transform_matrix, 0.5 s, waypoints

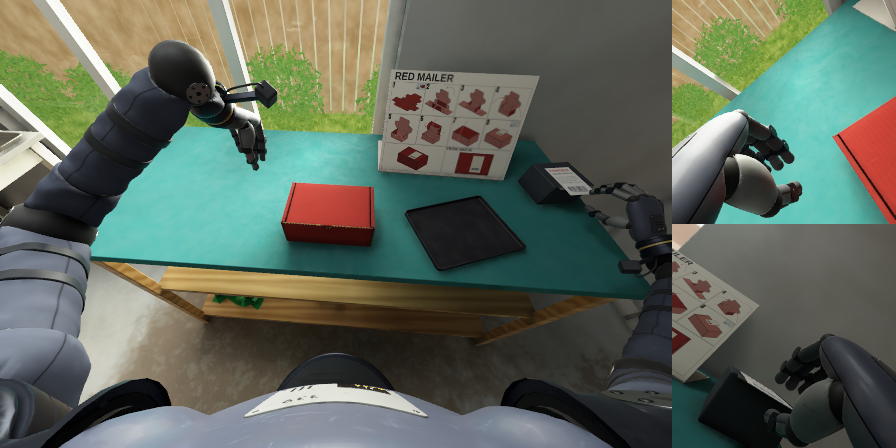R 533 -684 884, 87 8 -48, 48 4 88, 29, tips 15 25 124, 21 69 125, 4 69 125, -13 70 121, -28 71 109. L 552 180 1000, -7 1 -100, -99 8 7, 19, tips 15 -30 125, 21 -64 125, 4 -64 125, -13 -65 122, -27 -67 109. Base. Head 0 53. Camera 125 0 1319, 60 0 -80, 0 -100 0
right matrix: -0.088 0.478 0.874 0.533 0.996 0.035 0.081 -0.684 0.008 0.878 -0.479 0.884; gripper: 0.029; thumb: 0.015 0.025 0.124; index: 0.021 0.069 0.125; middle: 0.004 0.069 0.125; ring: -0.013 0.070 0.121; little: -0.028 0.071 0.109
left matrix: -0.082 -0.994 -0.070 0.552 -0.997 0.081 0.006 0.180 0.000 0.070 -0.998 1.000; gripper: 0.019; thumb: 0.015 -0.030 0.125; index: 0.021 -0.064 0.125; middle: 0.004 -0.064 0.125; ring: -0.013 -0.065 0.122; little: -0.027 -0.067 0.109
base: 0.000 0.000 0.000
head: 0.000 0.921

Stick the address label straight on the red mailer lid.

right matrix: -0.087 0.481 0.872 0.568 0.996 0.037 0.079 -0.681 0.006 0.876 -0.482 0.876; gripper: 0.023; thumb: 0.015 0.029 0.124; index: 0.021 0.065 0.125; middle: 0.004 0.065 0.125; ring: -0.013 0.066 0.121; little: -0.028 0.068 0.109
left matrix: -0.082 -0.994 -0.071 0.552 -0.997 0.082 0.005 0.180 0.000 0.071 -0.997 1.000; gripper: 0.020; thumb: 0.015 -0.029 0.125
